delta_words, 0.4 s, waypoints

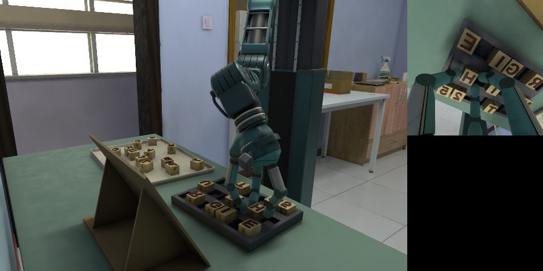R 99 291 551, 0 100 2, -65 -1 76, 31, tips 0 -39 152, 14 8 153, -14 8 153. Base. Camera 332, 0 27 96, 100 -1 0

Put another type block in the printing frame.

R left 2 up 14 away 1 close 1t500500500i500501500m500500500 B500500500
